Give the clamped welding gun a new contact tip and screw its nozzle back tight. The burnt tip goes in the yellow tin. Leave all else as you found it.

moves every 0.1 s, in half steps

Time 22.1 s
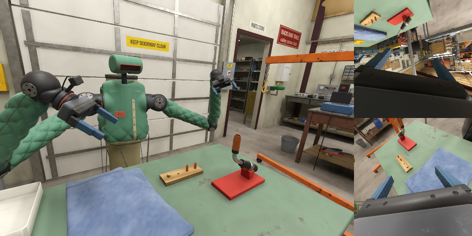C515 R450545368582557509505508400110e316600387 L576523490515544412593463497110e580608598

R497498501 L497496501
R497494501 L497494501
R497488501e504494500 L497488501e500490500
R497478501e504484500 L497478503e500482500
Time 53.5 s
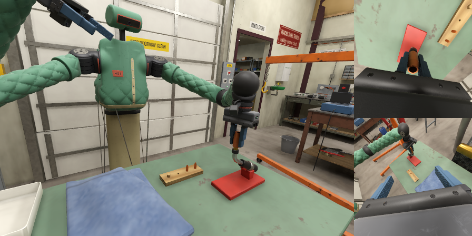C515 R450478368582557509505508400110e316532387 L558562385501600499435501576024e577533508

hold
L499498502500500500500
hold
L498492504
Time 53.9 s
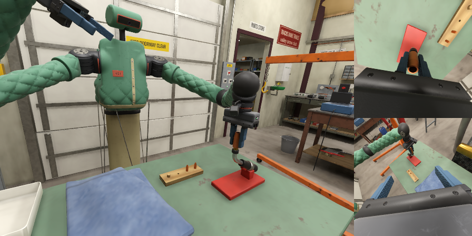C515 R450478368582557509505508400110e316532387 L558562385501600500435501576024e577533508

L498482504
L499466502
L497448501e503466479
L497436501e511444481
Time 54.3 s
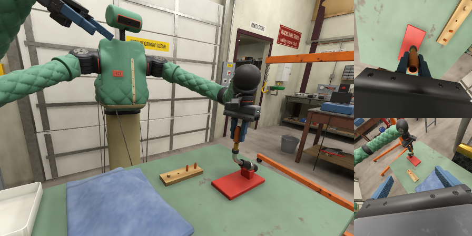C515 R450478368582557509505508400110e316532387 L558555385501600500435501576024e578530507

L498438504e510446483
L498448504e504462482
L497472501e497484483
Le494494484
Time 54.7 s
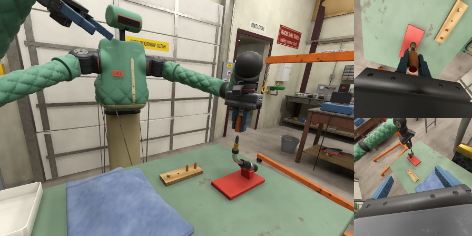C515 R450478368582557509505508400110e316532387 L558547385501600500435501576024e581521507

hold
hold
R518510508498502499460 L503484503493500497500
R542526514498504499460 L509470504485500493500
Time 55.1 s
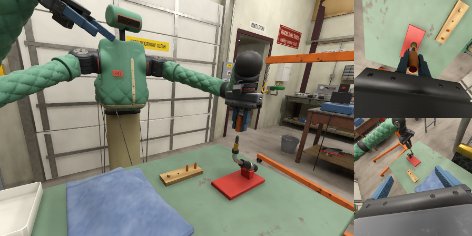C515 R453480368582557508504508400102e317532387 L559545385502600496435504576024e581521507

R569544522498506499460 L526462510475500491500
R583552524498508499460 L540464513470500489500
R593558526498510499460 L551468518466500487500
R592558525497510501475 L553474519466500487500
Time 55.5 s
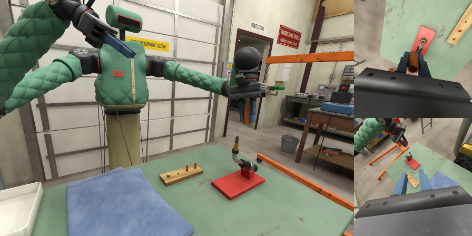C515 R470491373582557502498507400026e326538387 L567539387510596476437525573024e586519519

R592560525496510500500 L557480519466500487500
R592560524496510498500 L555484520466500487500
R589560522496510498500e577542510 L553484519466500487500
R589560522498510499500 L553486519468500488500
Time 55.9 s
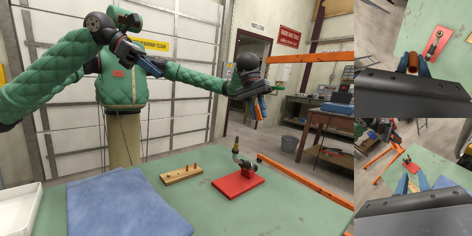C515 R490505378582557495491504400026e340544388 L580537391519587454440548564024e590520536

R589560522498510499500 L555486520468500488500
R590558520496510498500 L555484520466502487500
R591560521496510498500 L556486523464502486500
R589558522498510499500 L551486523466500487500e504498565
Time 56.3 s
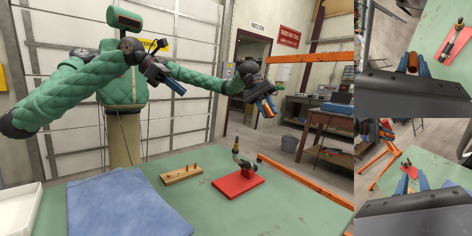C515 R510518382582556489485503401026e355551391 L592535395525571435445566551024e592520553

R588560519498510499500 L546490520473500488500
R590560518496510498500 L538490517476500489500
R589560516496510498500 L527492512481500494500
R590560514496510498500 L518492508486500496500
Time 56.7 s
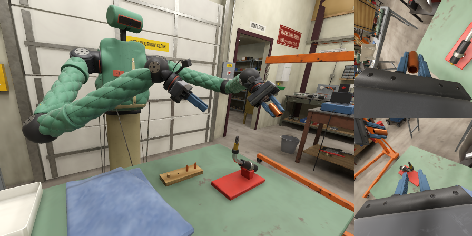C515 R530531385581556482478501402026e370557396 L600533398530558424450577540024e593518564

R589560511497510497500 L506494505493500497500
R588558509497508497500
R578552506498506499500
R565542501
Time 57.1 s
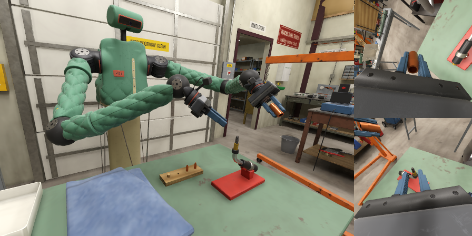C515 R548543387581555478473500404026e385562403 L601533399530556423451578538024e593518566

R549530498
R530520496
R512506499
R501500498
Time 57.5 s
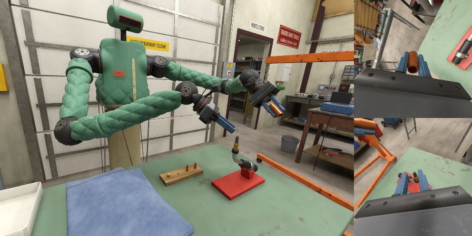C515 R554547386581555477473500404026e391562405 L601533399530557423451578538024e593518566

hold
hold
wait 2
R497494503 L497496501
R494492504
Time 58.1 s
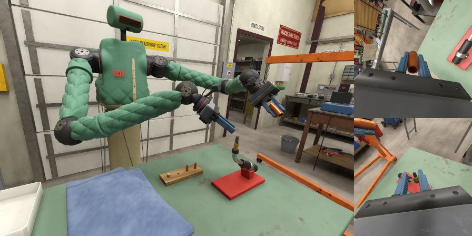C515 R554547386581554477473500404026e391562405 L601533399530557423450578538024e593518566

hold
hold
hold
R508510497
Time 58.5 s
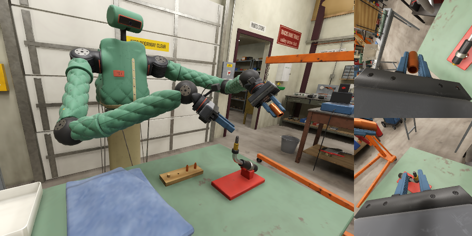C515 R554547386581554477473500404026e391562405 L601533399530557423451578538024e593518566

R518524493
R525536494
R523538493
R515532496
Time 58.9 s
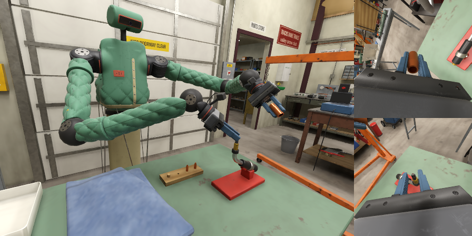C515 R559555384581555477473500404026e394563407 L601533399530557423450578538024e593518566

R507518499
R502506501
hold
hold
R497496501500502500474
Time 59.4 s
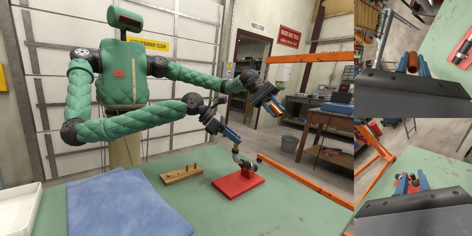C515 R560557384581554477473500404026e395564408 L600533399530557423451578538024e593518566

hold
hold
hold
R497494503
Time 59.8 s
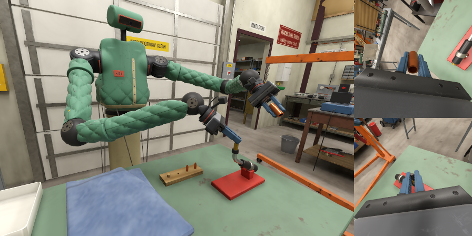C515 R560557384581555477472500404009e395564408 L601533399530557423451578538024e593518566

R497488503
R497478501
R497466501
R497462503
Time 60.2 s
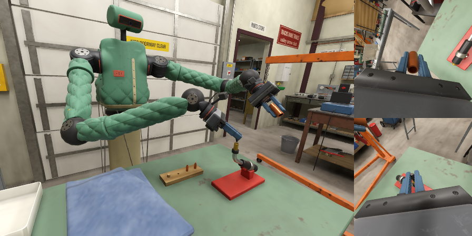C515 R560552384581554477472500404009e396563408 L601533399530557423451578538024e593518566

R497472503
hold
hold
hold
R477492488502502501500
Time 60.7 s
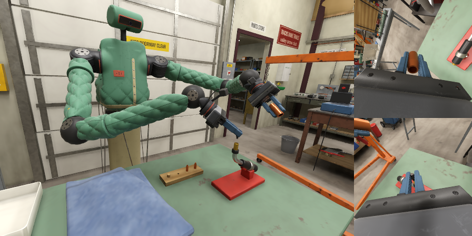C515 R560550384581555477472500404009e396561407 L601533399530557423451578538024e593518566

R452490474503506503500
R426494459505510504500
R410502447506512505500
R402508441508514508500
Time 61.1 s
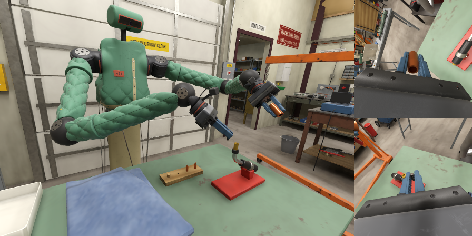C515 R547550376577558474466502406009e386562403 L600533399530557423451578538024e593518566

R401512443508516508500
R404512444506516507500
R406514445506514507500
R403512442506514507500
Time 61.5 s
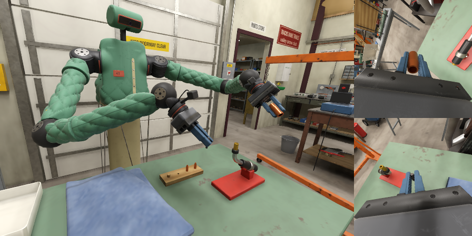C515 R527553364571563468456505410009e371564401 L601533399530557423451578538024e593518566

R403512444506516507500
R399514442506516507500
R401514443506516507500
R403514444506516507500
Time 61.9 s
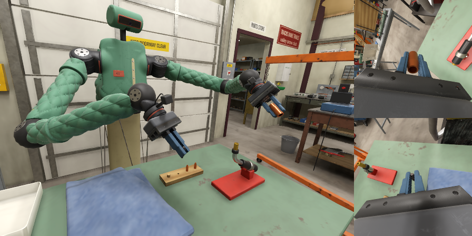C515 R507557352564567463446506416009e356564399 L600533399530557423451578538024e593518566

R403516442506516507500
R403516444506516507500
R401516443506516507500
R403518444505516504500
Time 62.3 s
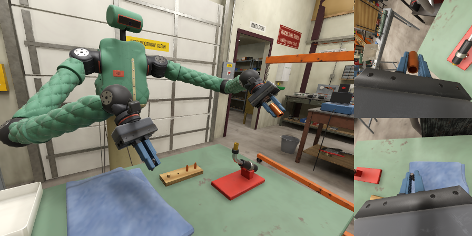C515 R487561339556572459436506423009e342563398 L601533399530557423451578538024e593518566

R404516444505518504500
R404516444504518506500
R403518444502516505500
R403520444502516505500
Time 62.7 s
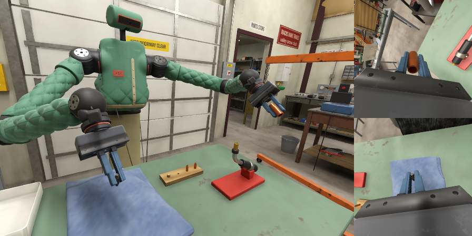C515 R467565327548575455427506432009e330562399 L601533399530557423451578538024e593518566

R403520444504518506500
R403518444504518506500
R401520443502518505500
R400520445502518505500
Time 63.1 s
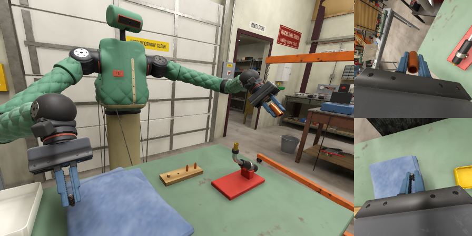C515 R448570315540578451419505441009e318560401 L601533399530557423451578538024e593518566

R402522445502518505500
R404524444500516504500
R404524444501516503500
R404526446501518503500
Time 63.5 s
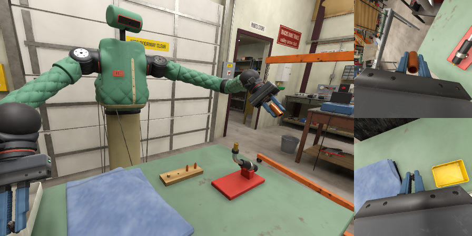C515 R428575303531580448412503452009e309558403 L601533399530557423451578538024e593518567

R405528447500518504500
R407532448500516504500
R411534449501512503500
R421538456
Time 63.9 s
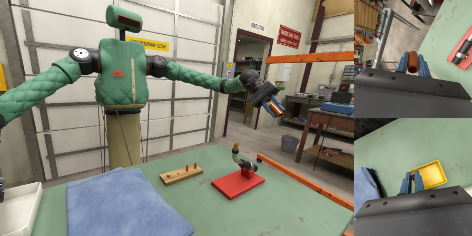C515 R409582292523581446408501462009e302557405 L601533399530557423451578538024e593518567

R437538465
R461534478
R476528489
R490516498
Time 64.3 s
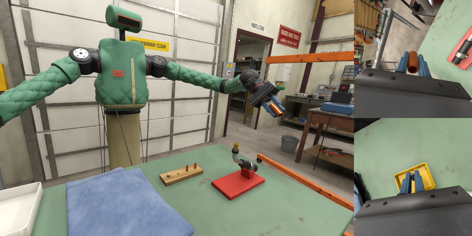C515 R400590286523581446407501462009e299557407 L600533399530557423451578538024e593518567

R496504500
hold
hold
R506512505
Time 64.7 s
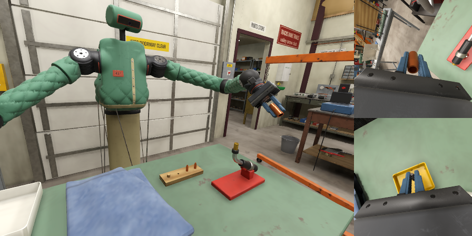C515 R399591286522581446407500463009e298558407 L601533399530557423451578538024e593518567

R512530508
R512544508
R506546505
R500540504
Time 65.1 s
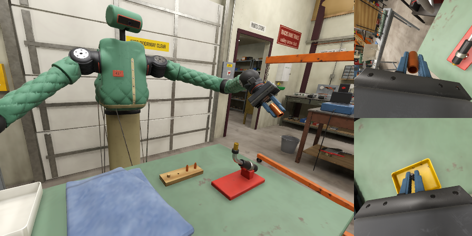C515 R402599287522581446407501462009e301561408 L601533399530557423451578538024e593518567

R497524503500502500517
hold
R497500501500500500500
hold
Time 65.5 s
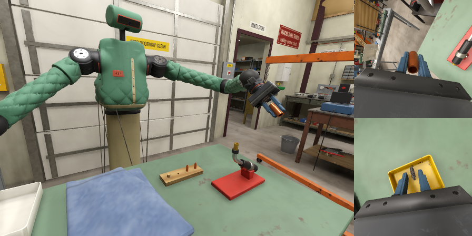C515 R402603287522581446407500463026e301562409 L601533399530557423451578538024e593518567

hold
hold
hold
R503474508
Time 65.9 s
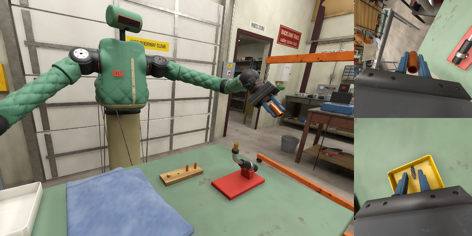C515 R402603287522581446407500463026e301562409 L601533399530557423451578538024e593518567

R513450519
R531438538498496499500
R550440560499492497500
R563448574499486497500
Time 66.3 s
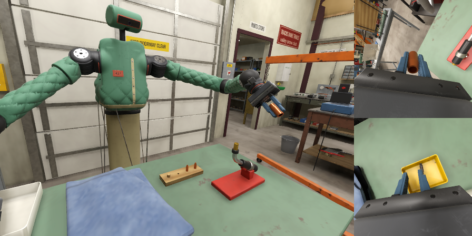C515 R408592295524580446408501460026e300561408 L601533399530557423451578538024e593518567

R567458580500482496500
R573468583500480496500
R575472583500480496500
R573478583498480495500
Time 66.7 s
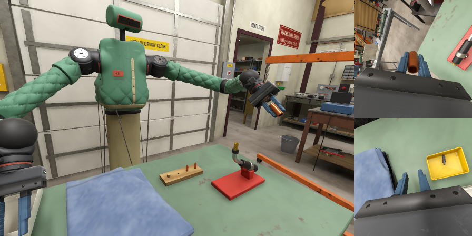C515 R424585311533579449414502449026e301562409 L601533399530557423451578538024e593518567

R574480585498478495500
R572482584498478495500
R574482585496480494500
R574486585497480492500
